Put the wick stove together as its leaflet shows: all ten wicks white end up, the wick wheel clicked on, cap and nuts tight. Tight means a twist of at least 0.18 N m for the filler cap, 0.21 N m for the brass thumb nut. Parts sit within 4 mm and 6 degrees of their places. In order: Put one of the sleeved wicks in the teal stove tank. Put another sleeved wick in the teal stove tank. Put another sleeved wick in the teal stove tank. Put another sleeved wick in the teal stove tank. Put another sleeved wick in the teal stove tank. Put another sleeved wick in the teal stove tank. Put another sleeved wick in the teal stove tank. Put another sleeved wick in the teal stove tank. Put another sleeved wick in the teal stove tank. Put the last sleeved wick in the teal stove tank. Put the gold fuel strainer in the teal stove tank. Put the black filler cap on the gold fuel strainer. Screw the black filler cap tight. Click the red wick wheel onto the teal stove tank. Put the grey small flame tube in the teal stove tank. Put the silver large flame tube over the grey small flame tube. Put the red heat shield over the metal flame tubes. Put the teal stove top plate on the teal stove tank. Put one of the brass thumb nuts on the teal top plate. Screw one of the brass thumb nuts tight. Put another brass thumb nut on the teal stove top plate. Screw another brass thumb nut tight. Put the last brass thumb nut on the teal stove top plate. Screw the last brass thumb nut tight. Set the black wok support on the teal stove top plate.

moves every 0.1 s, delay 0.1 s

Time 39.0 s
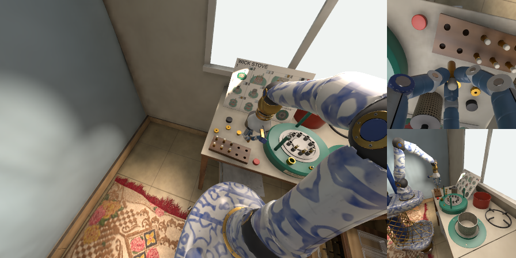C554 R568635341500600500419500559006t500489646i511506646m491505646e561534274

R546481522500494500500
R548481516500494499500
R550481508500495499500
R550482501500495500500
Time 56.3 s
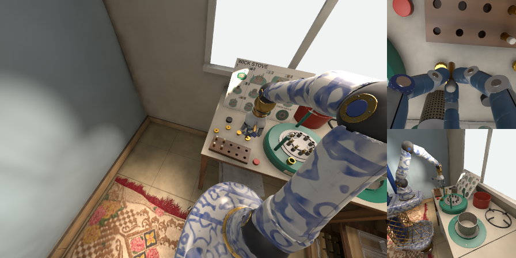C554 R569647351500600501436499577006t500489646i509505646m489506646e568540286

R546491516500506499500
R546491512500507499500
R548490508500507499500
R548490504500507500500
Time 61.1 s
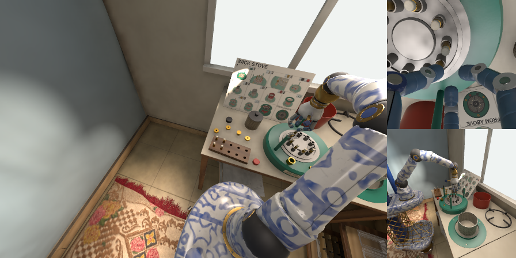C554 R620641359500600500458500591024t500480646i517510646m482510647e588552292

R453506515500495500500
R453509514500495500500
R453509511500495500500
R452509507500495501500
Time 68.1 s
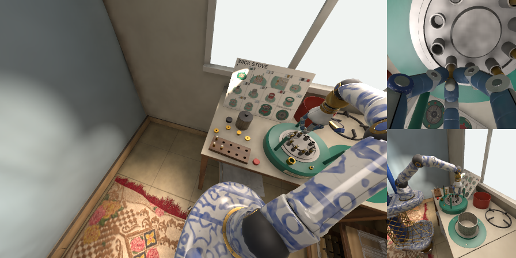C554 R638648356500600500401500517006t500488646i509505646m490506646e602563289

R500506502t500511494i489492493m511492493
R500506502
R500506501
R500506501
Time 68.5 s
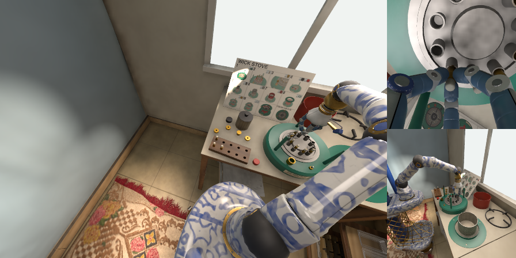C554 R638650356500600500401500517006t500488646i509505646m490505646e603564290

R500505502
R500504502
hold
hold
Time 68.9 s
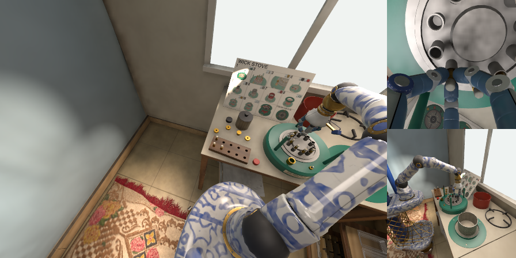C554 R638652356500600500401500517006t500488646i509505646m490505646e603564290

hold
R501500502t500505497i494496497m506496497
Rt500501500i499500500m501500500
Rt500499500i501500500m499500500
R500500501t500499500i501501500m499501500
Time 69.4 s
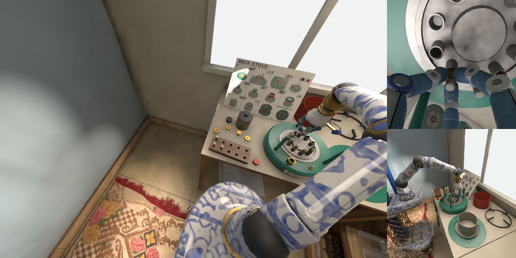C554 R638651356500600500401500517008t500487646i510506647m490506646e603564290

R500495501t500498499i502501499m498501499
R499488502t500497499i502501499m498501499
R493481503t500493500i507504500m494504500
R484478504500501500500t500495501
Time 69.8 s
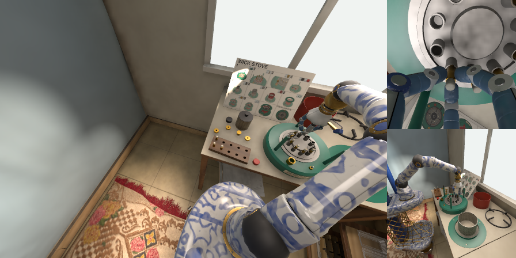C554 R638647356500600500401500517013t500484646i512507646m488507646e601562289

R470484507500504500500m495503501
R457493509499506500500t500499500
R452500509499506500500
R451505509500506500500
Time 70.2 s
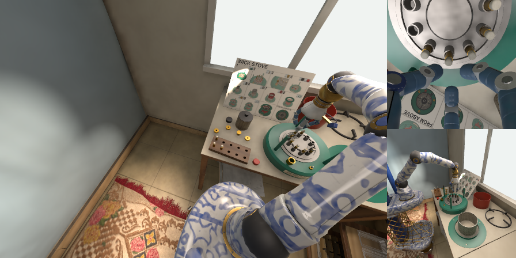C554 R623641358501600500403501523025t500480646i518510646m483510646e593554289

R451507508500507501500
R451508507500507501500
R451509505500507501500
R451509502500506501500
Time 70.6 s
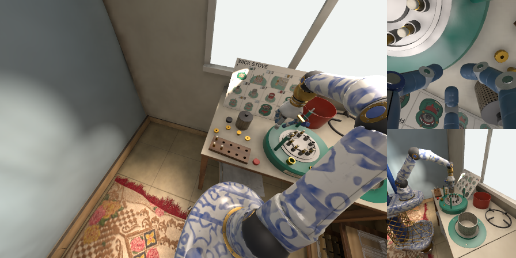C554 R601643360501600500406501533025t500479646i518510646m482510647e584549291

R451509498500506500500
R452509495500507500500
R452509493500507501500
R452509490500506501500
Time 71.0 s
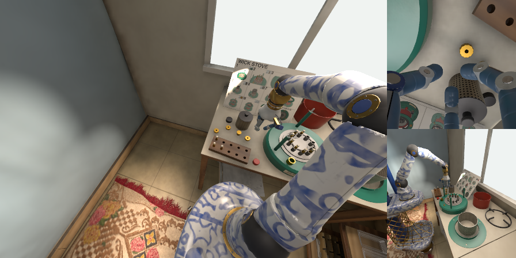C554 R579647358501600501410501543025t500479646i518510646m482510647e574544291

R453509487500506501500
R454509484499507501500
R455509483499507501500
R456510483500506500500
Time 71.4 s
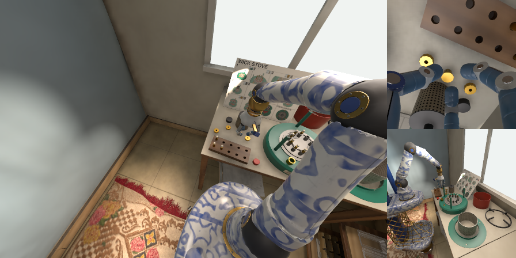C554 R558651351501600500415500552025t500479646i518510646m482510647e565540289

R458511484500506500500
R463512486500505501500
R472514489499503501500
R480515493
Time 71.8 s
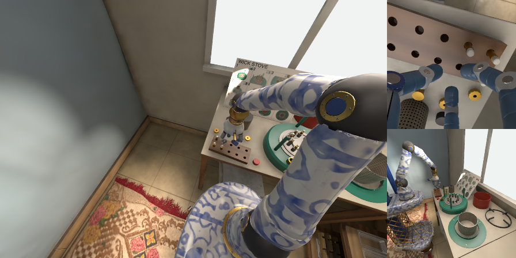C554 R540655343501600501419500559025t500479646i518510646m482510647e558539289

R489514497
R497512500
R500507502
hold
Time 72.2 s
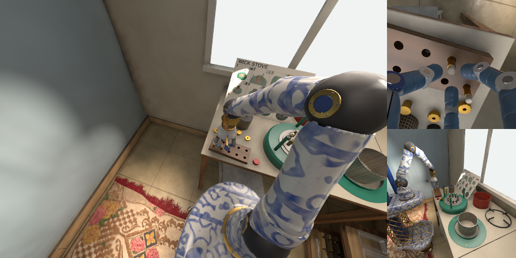C554 R537660342501600500420501559025t500479646i518510646m482510647e558541292

hold
hold
R500509501t500504500i496498500m504498500
R499517501
R499517501i496498500m504497500
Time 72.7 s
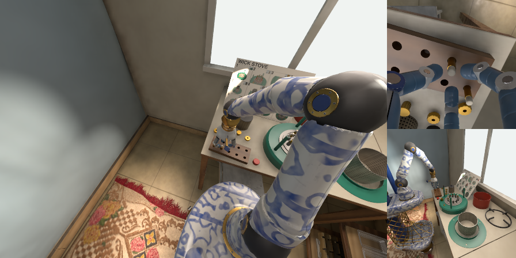C554 R537662342500600500420500559024t500480646i518510646m483510647e558541293

R499513501501500501500t500504500i496497500m504497500
R500507501t500504500i496497500m504497500
R500503501500500500500i496497500m505498500
Rt500504501i495498500m505498500
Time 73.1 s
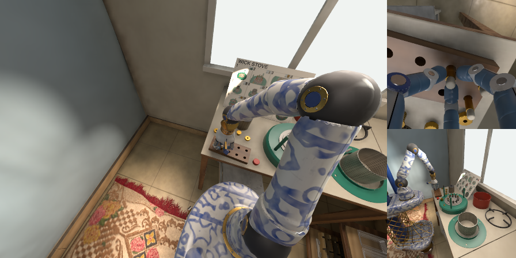C554 R536667342499600500420499559013t500485646i513507647m487507647e558543296

R500500502t500504501i495498500m505497500
R500494502t500502499i496498498m504498498
R501487501t500506496i491494494m509494494
R505479503t500510493i486492490m514492490
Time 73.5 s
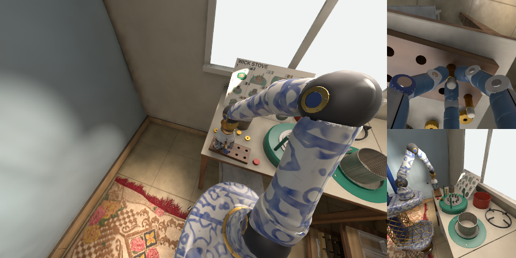C554 R536664342500600500420500559008t500487647i511506648m490506648e558542294

R511474505
R524475510i487493492e506488473
R537477515t500509495
R544482517
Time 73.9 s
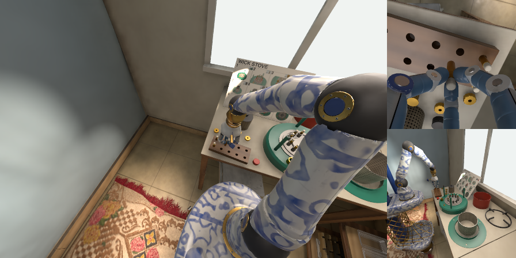C554 R542654344500600501420499559006t500488646i510505646m491505646e560539288

R545486518
R546488518
R547490517
R547491515
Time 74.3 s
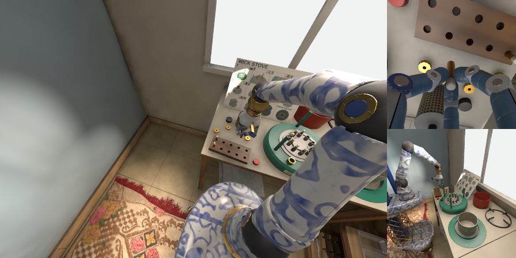C554 R565645352499600500419499559006t500488646i510505646m491505646e569540287

R548490514
R548490511
R548491508
R549490505
